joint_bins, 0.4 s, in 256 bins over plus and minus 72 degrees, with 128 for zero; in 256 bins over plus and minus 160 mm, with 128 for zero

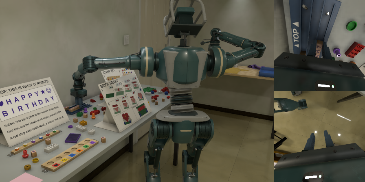R joints 127 71 -98 120 -65 106 -39, 338 -299 343, 1 0 -100, 100 2 1, 31. L joints 98 97 -124 78 -85 64 -52, 275 650 33, 0 0 -100, -53 -85 0, 19. Torso joints 369. Base. Camera -1485 371 633, 96 -7 -27, -6 -100 2

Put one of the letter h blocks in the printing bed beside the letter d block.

128 128 128 128 128 128 128 72 128 128 128 128 128 128 128 72 128 128 128 128
